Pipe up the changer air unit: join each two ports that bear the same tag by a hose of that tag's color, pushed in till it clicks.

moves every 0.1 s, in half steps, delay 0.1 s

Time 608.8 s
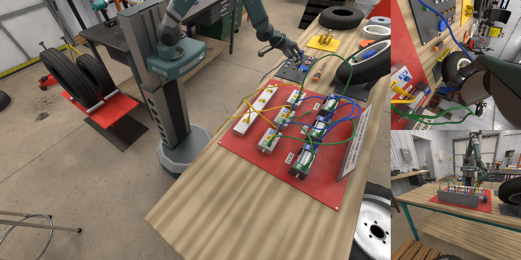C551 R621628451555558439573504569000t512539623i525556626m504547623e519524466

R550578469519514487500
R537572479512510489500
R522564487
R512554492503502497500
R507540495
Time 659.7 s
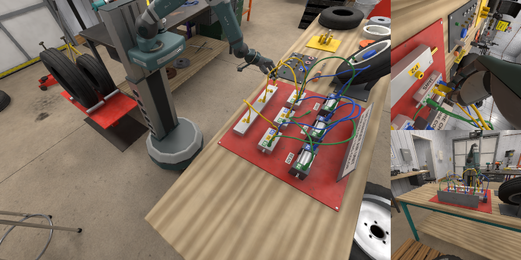C551 R596650455550551430577510563001t515535625i524555626m505547625e502542481

R499528502t502518494i498490496m500493496
R497514500
hold
R500500500
hold
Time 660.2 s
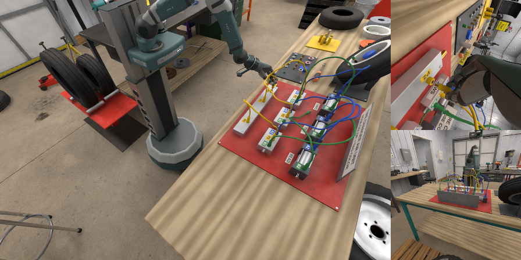C551 R596656455550551430577510563001t515535625i525555626m505548625e505547481

Rt501514496i497492498m500494497
R497502500506502500500t501513496m500495497
R497502500508504499500t501514496m500494497
R498502499507504501500t501516494i498490496m500493496
R500504500504502501500t501519494i498489496m499492496
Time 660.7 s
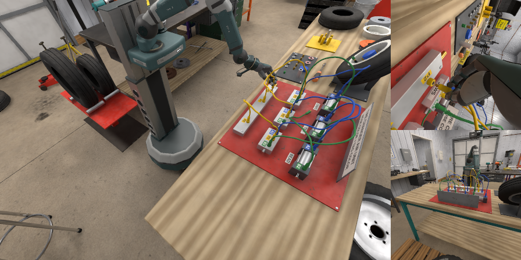C551 R596657455549553431578508562002t515535625i524556627m506548626e505547481

R500504500
R500506500
R500508500
R500512500t501513496i498492497m501494497
hold
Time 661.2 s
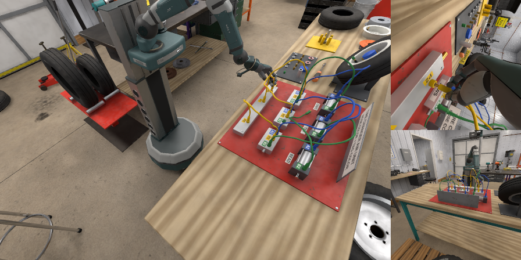C551 R596658455548554431579507561002t515535625i525555626m505548626e505548481

Rm500494497
Rt500516495i497491497m499493496
Rt501518494i497490496m498492495
Rt501519493
Rt501521493i497488496m498491495
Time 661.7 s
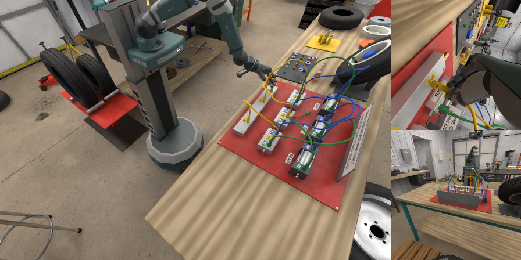C551 R596659455549554431579507561002t516534625i525555626m507548626e506549481

R500504500t502523491i497488495m499490494
R500510500
R498518499i496487495
R498522499t501516495i497491497m502494497
R497526500t502517494i497490496
